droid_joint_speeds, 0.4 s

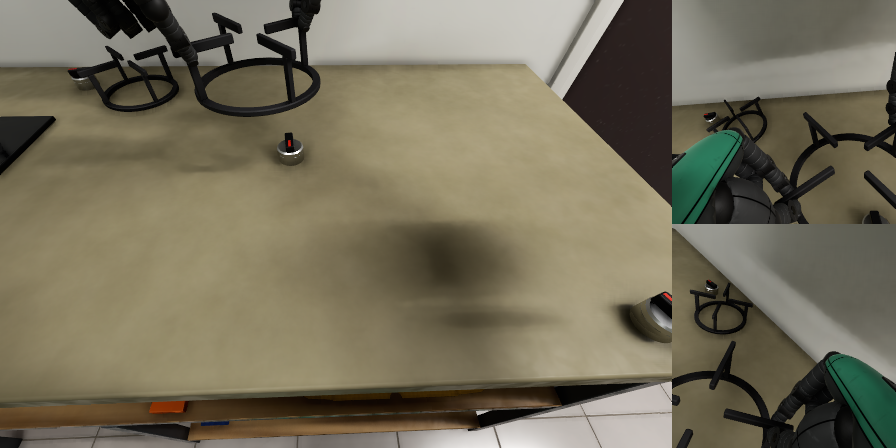R joints 119 17 -70 61 92 -73 22, 679 30 161, -17 29 -94, 87 49 -1, 0, tips 15 37 124, 17 51 125, 7 45 62, -10 42 56, -22 42 51. L joints 119 52 -68 115 68 -96 94, 581 147 159, 17 -30 -94, -87 -49 0, 0, tips 16 -39 124, 17 -54 125, 6 -45 63, -10 -43 56, -22 -42 51. Torso joints 91. Base. Camera 241 -2 284, 63 -2 -77, -2 -100 1

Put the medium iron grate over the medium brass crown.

[0.08, -0.52, -0.07, -0.38, 0.02, 0.08, 0.01, 1.00, 0.000, 0.000, 0.000, 0.000, 0.000, 0.000, 0.000, 0.000, 0.000, 0.000, 0.000, 0.000, 0.000, 0.000, 0.000, -0.07, 0.58, 0.14, 0.21, 0.14, 0.05, -0.21, 1.00, 0.000, 0.000, 0.000, 0.000, 0.000, 0.000, 0.000, 0.000, 0.000, 0.000, 0.000, 0.000, 0.000, 0.000, 0.000, 0.000, 0.000, 0.000, 0.000]
